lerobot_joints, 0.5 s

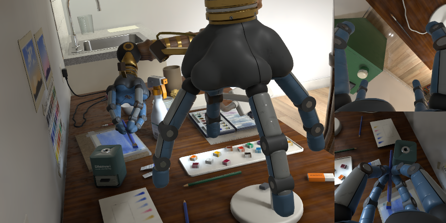R joints -18 26 19 64 43 -76 52, 784 45 121, 22 76 -62, 59 -61 -53, 8, tips 0 -14 177, 14 2 177, 2 14 177, -13 -2 176. L joints 2 62 69 72 -56 -99 23, 680 662 288, 0 0 -100, 0 -100 0, 195, tips 0 110 179, 110 0 179, 0 -110 179, -110 0 179. Torso joints 502. Base. Camera 848 1082 526, -17 -93 -34, -97 22 -12
{"right_j1.pos": -18.1, "right_j2.pos": 26.1, "right_j3.pos": 19.1, "right_j4.pos": 64.5, "right_j5.pos": 42.6, "right_j6.pos": -76.0, "right_j7.pos": 52.3, "right_grip.pos": 4, "right_thumb_x.pos": 0.0, "right_thumb_y.pos": -13.8, "right_thumb_z.pos": 176.8, "right_index_x.pos": 14.1, "right_index_y.pos": 1.7, "right_index_z.pos": 177.1, "right_middle_x.pos": 1.8, "right_middle_y.pos": 13.8, "right_middle_z.pos": 177.3, "right_ring_x.pos": -13.4, "right_ring_y.pos": -2.3, "right_ring_z.pos": 176.4, "left_j1.pos": 2.3, "left_j2.pos": 61.9, "left_j3.pos": 69.0, "left_j4.pos": 72.5, "left_j5.pos": -56.4, "left_j6.pos": -99.1, "left_j7.pos": 23.3, "left_grip.pos": 100, "left_thumb_x.pos": 0.0, "left_thumb_y.pos": 109.7, "left_thumb_z.pos": 178.8, "left_index_x.pos": 109.8, "left_index_y.pos": 0.0, "left_index_z.pos": 178.8, "left_middle_x.pos": 0.0, "left_middle_y.pos": -109.8, "left_middle_z.pos": 178.8, "left_ring_x.pos": -109.8, "left_ring_y.pos": 0.0, "left_ring_z.pos": 178.8, "t1.pos": 501.8, "forward.pos": 0.0, "left.pos": 0.0, "turn_left.pos": 0.0}

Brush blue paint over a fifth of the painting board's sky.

{"right_j1.pos": -18.3, "right_j2.pos": 26.0, "right_j3.pos": 19.0, "right_j4.pos": 66.9, "right_j5.pos": 42.8, "right_j6.pos": -77.4, "right_j7.pos": 54.0, "right_grip.pos": 0, "right_thumb_x.pos": 5.0, "right_thumb_y.pos": 4.2, "right_thumb_z.pos": 164.8, "right_index_x.pos": -10.8, "right_index_y.pos": -13.5, "right_index_z.pos": 158.2, "right_middle_x.pos": -14.4, "right_middle_y.pos": -11.1, "right_middle_z.pos": 160.3, "right_ring_x.pos": 6.7, "right_ring_y.pos": 14.2, "right_ring_z.pos": 163.3, "left_j1.pos": 2.2, "left_j2.pos": 61.9, "left_j3.pos": 69.0, "left_j4.pos": 72.5, "left_j5.pos": -56.4, "left_j6.pos": -99.1, "left_j7.pos": 23.3, "left_grip.pos": 100, "left_thumb_x.pos": 0.0, "left_thumb_y.pos": 109.7, "left_thumb_z.pos": 178.8, "left_index_x.pos": 109.8, "left_index_y.pos": 0.0, "left_index_z.pos": 178.8, "left_middle_x.pos": 0.0, "left_middle_y.pos": -109.8, "left_middle_z.pos": 178.8, "left_ring_x.pos": -109.8, "left_ring_y.pos": 0.0, "left_ring_z.pos": 178.8, "t1.pos": 501.8, "forward.pos": 0.0, "left.pos": -0.1, "turn_left.pos": 0.0}
